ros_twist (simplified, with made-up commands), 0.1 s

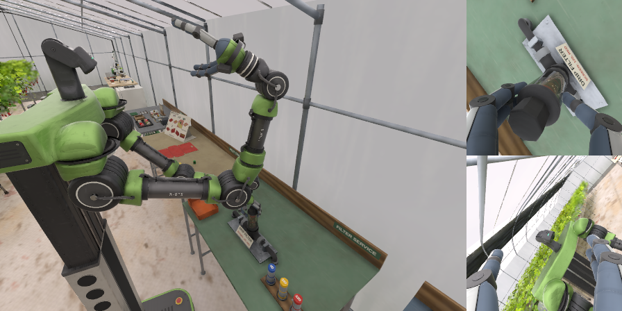R 369 -170 1026, -74 66 14, 34 54 -77, 126, tips 0 -75 146, 12 74 147, -12 74 147. L 653 1 181, 28 -16 -95, -80 50 -32, 53, tips 0 35 144, 12 -34 146, -12 -37 147. Base. Camera 251 -787 1051, 31 82 -49, 93 -37 -3

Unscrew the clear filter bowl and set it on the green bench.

right_twist: {linear: {x: 0.209, y: -0.017, z: 0.064}, angular: {x: 0.37, y: 0.68, z: -0.41}}
right_gripper: {position: 0.126}
right_thumb: {thumb_x: 0.000, thumb_y: 0.000, thumb_z: 0.000}
right_index: {index_x: 0.000, index_y: 0.000, index_z: 0.000}
right_middle: {middle_x: 0.000, middle_y: 0.000, middle_z: 0.000}
left_twist: {linear: {x: 0.002, y: -0.007, z: 0.002}, angular: {x: 0.01, y: 0.01, z: 2.25}}
left_gripper: {position: 0.038}
left_thumb: {thumb_x: 0.000, thumb_y: 0.000, thumb_z: 0.000}
left_index: {index_x: 0.000, index_y: 0.000, index_z: 0.000}
left_middle: {middle_x: 0.000, middle_y: 0.000, middle_z: 0.000}
cmd_vel: {linear: {x: 0.000, y: 0.000}, angular: {z: 0.00}}
